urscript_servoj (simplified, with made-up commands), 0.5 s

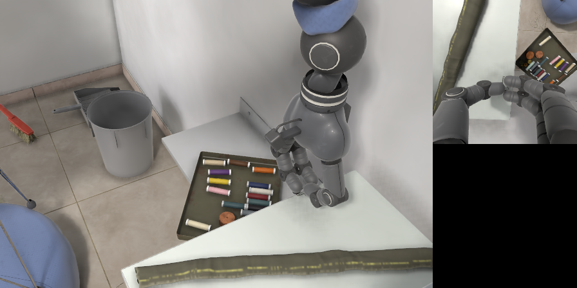R joints -3 119 -18 113 -59 18 37, 513 -707 775, 1 0 -100, 21 98 0, 0, tips 0 -12 158, 15 7 159, -15 7 160. Torso joints 462. Camera 95 -1001 1318, 46 58 -67, 78 -63 0
servoj([-0.0584, 2.0815, -0.3119, 1.9773, -1.0225, 0.3161, 0.6411])
rq_move(255)
set_thumb([0.000, -0.012, 0.158])
set_index([0.015, 0.007, 0.159])
set_middle([-0.015, 0.007, 0.160])
set_torso([0.462])

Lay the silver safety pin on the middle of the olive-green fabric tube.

servoj([-0.0365, 2.0838, -0.3322, 1.9812, -1.0245, 0.3196, 0.6426])
set_thumb([0.000, -0.010, 0.157])
set_middle([-0.015, 0.005, 0.158])
